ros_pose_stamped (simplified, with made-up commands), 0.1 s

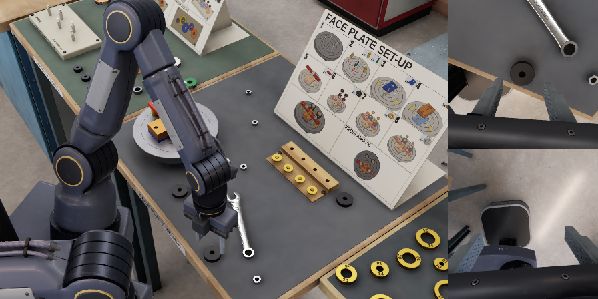R 398 -199 310, 0 0 -100, 0 -100 0, 110. L 359 190 59, 0 0 -100, 97 -24 0, 54. Base. Camera 650 -456 1046, -26 66 -70, 93 36 -1
right_pose: {position: {x: 0.3984, y: -0.1992, z: 0.3101}, orientation: {x: -1.000, y: 0.001, z: 0.001, w: 0.000}}
right_gripper: {position: 0.1100}
left_pose: {position: {x: 0.3595, y: 0.1902, z: 0.0594}, orientation: {x: 0.786, y: 0.618, z: 0.000, w: 0.000}}
left_gripper: {position: 0.0544}
base: {forward: 0.0000, left: 0.0000, turn_left: 0.000}

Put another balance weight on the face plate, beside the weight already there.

right_pose: {position: {x: 0.3984, y: -0.1991, z: 0.3101}, orientation: {x: -1.000, y: 0.001, z: 0.000, w: 0.000}}
left_pose: {position: {x: 0.3587, y: 0.1917, z: 0.0449}, orientation: {x: 0.786, y: 0.618, z: 0.000, w: 0.001}}
base: {forward: 0.0000, left: 0.0001, turn_left: -0.001}
